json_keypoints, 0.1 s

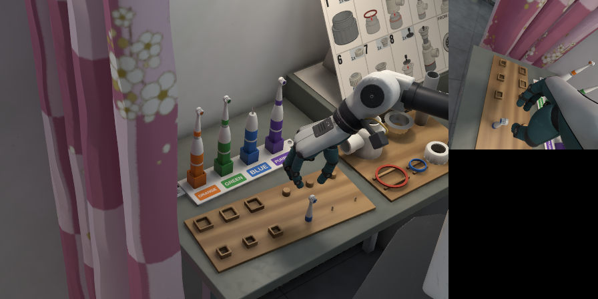R 387 -296 920, 0 0 -100, 77 64 0, 28, tips 15 25 124, 24 68 125, 6 69 125, -10 40 66, -21 39 59. Base. Camera -25 711 1930, 39 -64 -66, -84 -55 4
{"arm": {"points": [386.4, -296.1, 1040.0, 368.0, -311.6, 920.0, 405.2, -280.6, 920.0], "thumb": [14.8, 25.1, 124.3], "index": [23.5, 68.4, 125.4], "middle": [6.0, 68.7, 125.0], "ring": [-9.8, 40.2, 65.9], "little": [-21.0, 39.3, 59.5]}, "base": [0.0, 0.0, 0.000]}

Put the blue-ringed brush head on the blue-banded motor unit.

{"arm": {"points": [377.8, -295.2, 1020.9, 358.2, -311.0, 901.0, 395.8, -280.1, 900.7], "thumb": [14.7, 24.8, 124.2], "index": [23.5, 68.7, 125.4], "middle": [6.5, 69.5, 125.1], "ring": [-9.9, 40.2, 66.0], "little": [-21.3, 39.4, 59.0]}, "base": [-0.1, -0.1, 0.000]}
